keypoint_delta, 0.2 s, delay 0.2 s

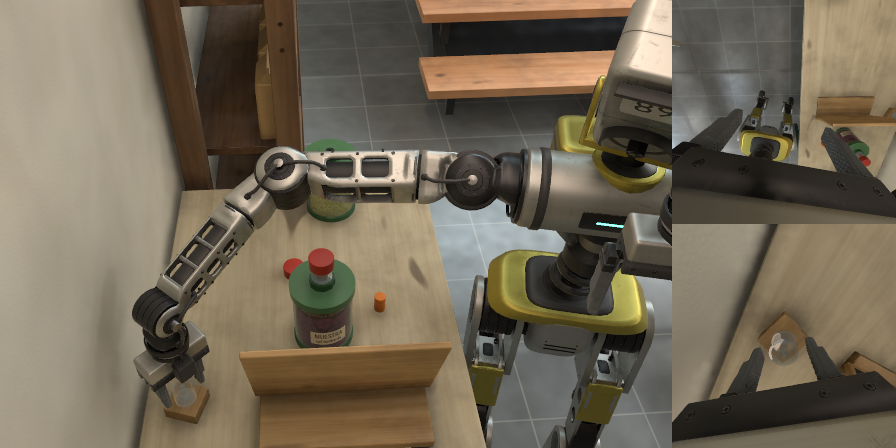R -275 991 612, 0 100 0, 71 0 71, 58. L 349 579 455, 0 100 0, -98 0 19, 110. Base. Camera 1053, 0 70 72, 100 1 0

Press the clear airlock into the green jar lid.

R500511501500500499500500499 L500500500 B500500500
